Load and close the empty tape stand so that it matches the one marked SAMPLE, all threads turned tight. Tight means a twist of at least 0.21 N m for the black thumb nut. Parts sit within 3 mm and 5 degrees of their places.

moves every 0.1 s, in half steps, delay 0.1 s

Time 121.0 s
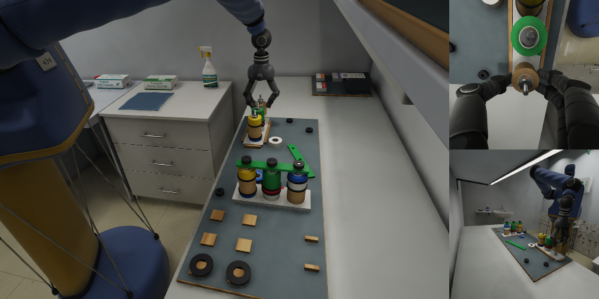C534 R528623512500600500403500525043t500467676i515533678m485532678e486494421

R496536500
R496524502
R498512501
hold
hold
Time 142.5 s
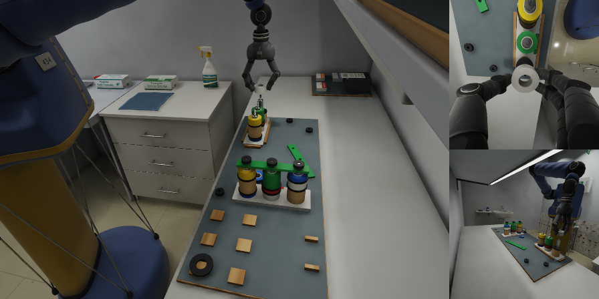C534 R528601512500600500403500525043t500467676i515533678m485531678e484485417

hold
R496496502
hold
hold
R499524503
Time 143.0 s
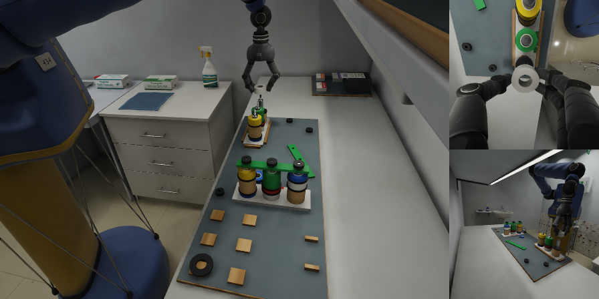C534 R528601512500600500403500526043t500467676i515533678m485531678e485485416

R499548503
R498556501
R498550501
R496550502
R495552502
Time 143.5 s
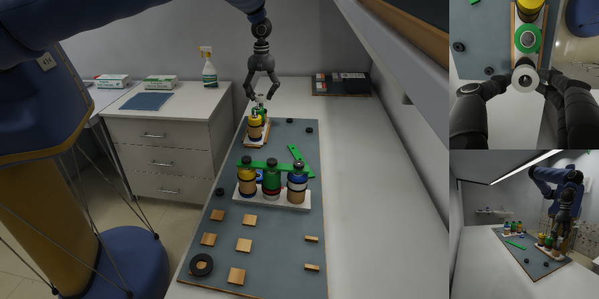C534 R528612512500600500403500526043t500467676i515533678m485531678e486492417

R496544502
R498532501e503524512
R498516501e500510511
Re500504509
hold
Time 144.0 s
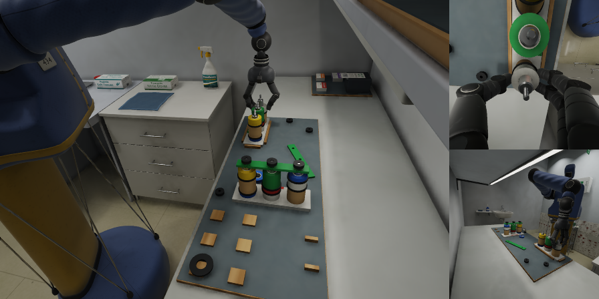C534 R528622512500600500403500526042t500467676i515533678m485531678e487498418

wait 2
Rt500509498i500492498m500493499
Rt500503499i500497499m500498499
Rt500499500i500501500m500501500
Rt500498500i500502500m500502500
Rt500497500i500503500m500503500
Rt500496500i500504500m500504500
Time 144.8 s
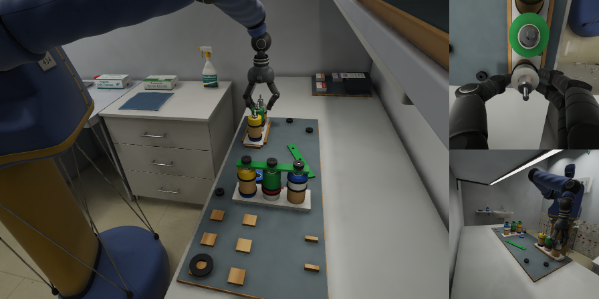C534 R528622512500600500403500526047t500465677i515535678m485533678e487498418

Rt500491500i500508500m500509500
Ri500506500
Rt500495500
hold
hold
hold
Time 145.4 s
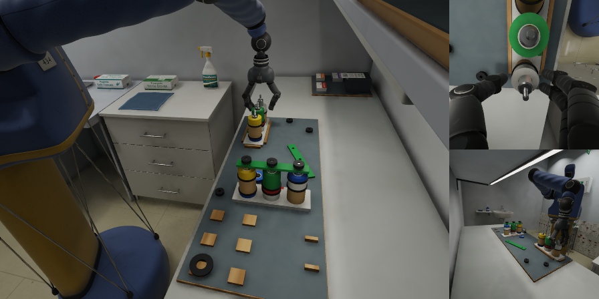C534 R528622512500600500403500526063t500456677i515542678m485542678e487498418

R498492501
R497474499
R495452493
R490428478
R485418461
R479426437
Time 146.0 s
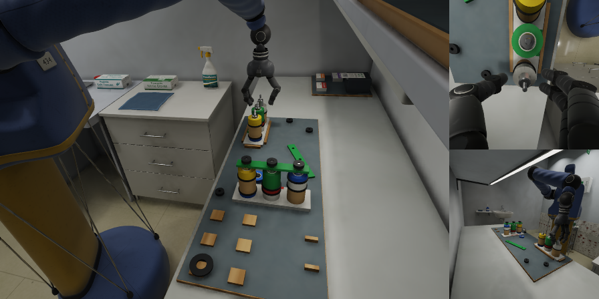C534 R527611509500600501403500526063t500456677i515542678m485542678e487489411

R473444418
R469464404e498470407
R467480399e496478406
R467492399
R466498397
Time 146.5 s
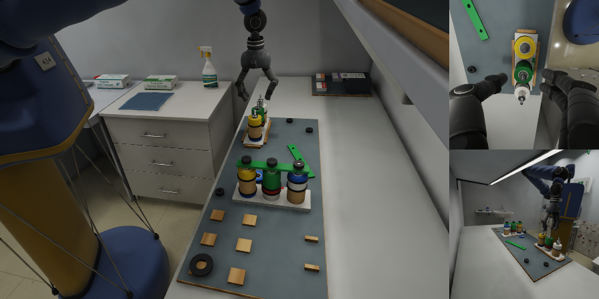C534 R520600488501600501403501526063t500456677i515542678m485542678e486481390

R466500397
R464500398e485496406
R464500398
R467498399
R467498399
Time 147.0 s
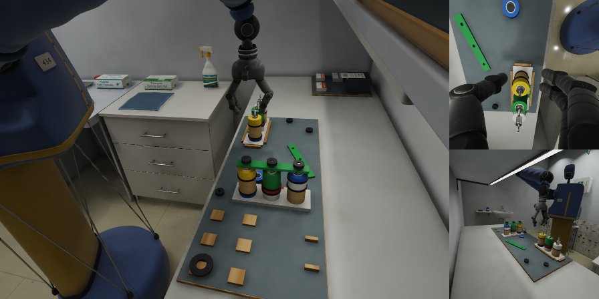C534 R510601457501600501403501526063t500456677i515542678m485542678e480480356

R467500399e470500406
R466500397
R464498398
R465498400
R467498399e454508409
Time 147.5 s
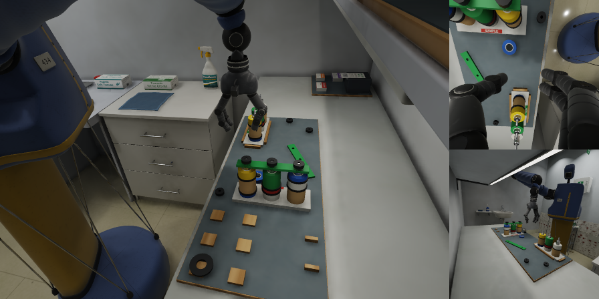C534 R502601429501600501403501526063t500456677i515542678m485542678e470481328

R467500399e448504411
R467498399e444514407
R464498398e440520408
R467498399498500501500e436520410
R467498399e431522412
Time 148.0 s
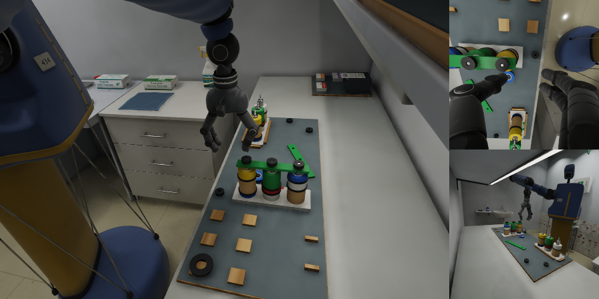C534 R493601401501600501403500526063t500456677i515542678m485542678e453484303

R464498398e428528416
R465498400e421530415
R467498399e418534418
R467500399e416542423
R467502399e413544427
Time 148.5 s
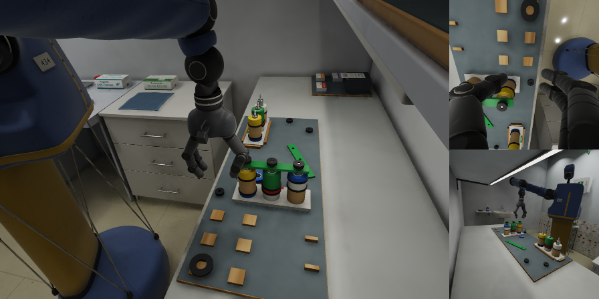C534 R484602373501600501403500526063t500456677i515542678m485542678e431492280

R465510400e411552432
R466518403e411556436
R469538409e421560449
R472556421e432556460
R479576442
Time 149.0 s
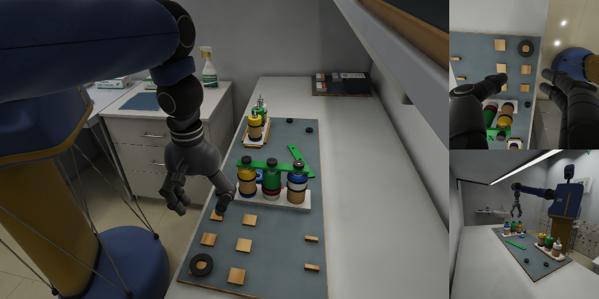C534 R476607350501600501403500526063t500456677i515542678m485542678e412504266

R487588464
R493586484
R496574495
R497554499
R496538502
